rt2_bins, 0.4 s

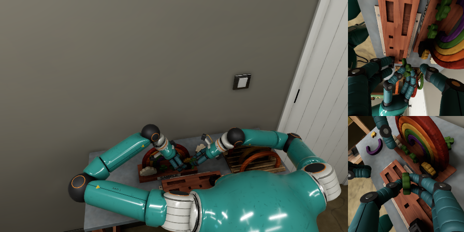R 364 87 128, 20 65 -73, 79 -55 -28, 7, tips 0 -12 145, 12 12 146, -12 12 146. L 357 158 159, 6 -51 -86, 100 9 2, 52, tips 0 35 146, 12 -34 147, -12 -34 146. Base. Camera -372 332 1016, 76 -16 -63, -21 -98 -1

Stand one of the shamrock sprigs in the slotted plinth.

0 97 146 105 95 97 215 255 128 128 129 128 128 128 128 127 128 100 138 104 164 169 148 149 128 128 128 128 128 128 128 128 128 128 128 128
